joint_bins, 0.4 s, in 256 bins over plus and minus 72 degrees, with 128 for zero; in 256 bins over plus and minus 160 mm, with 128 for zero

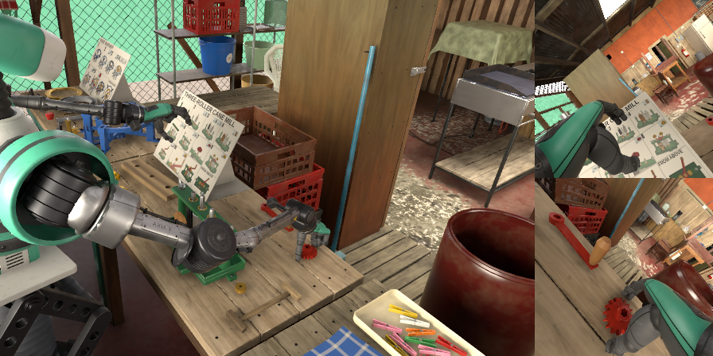R joints 52 30 -40 46 48 -46 0, 666 -339 16, -1 -1 -100, 100 6 -1, 81, tips 15 -1 125, 24 95 126, 6 95 126, -10 40 66, -21 39 60. L joints 68 63 -76 114 6 -36 76, 600 172 253, 60 -16 -78, -76 19 -62, 66, tips 15 -7 125, 23 -87 126, 6 -87 125, -10 -40 66, -22 -39 60. Torso joints 309. Base. Camera -241 -866 840, 69 53 -49, 65 -76 8

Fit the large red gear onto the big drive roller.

128 128 128 128 128 128 128 185 128 131 128 128 125 128 128 123 128 128 128 128 128 128 128 128 128 128 128 128 128 128 176 128 128 128 128 128 128 128 128 128 128 128 128 128 128 128 128 128 128 128
